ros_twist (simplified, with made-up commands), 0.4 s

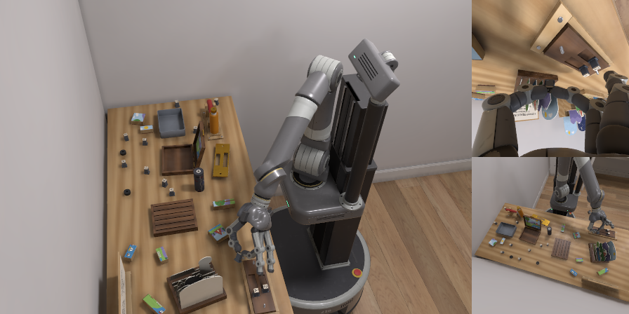R 414 375 93, 41 45 -79, -58 80 15, 8, tips 0 -18 158, 30 105 171, 0 13 160, -30 105 171. Base. Camera 613 1255 1433, -14 -69 -71, -98 19 1

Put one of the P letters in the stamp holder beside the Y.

twist: {linear: {x: -0.032, y: 0.091, z: 0.014}, angular: {x: -0.64, y: 0.01, z: 1.01}}
gripper: {position: 0.000}
thumb: {thumb_x: 0.000, thumb_y: 0.000, thumb_z: 0.000}
index: {index_x: 0.000, index_y: 0.000, index_z: 0.000}
middle: {middle_x: 0.000, middle_y: 0.000, middle_z: 0.000}
ring: {ring_x: 0.000, ring_y: 0.000, ring_z: 0.000}
cmd_vel: {linear: {x: 0.000, y: 0.000}, angular: {z: 0.000}}
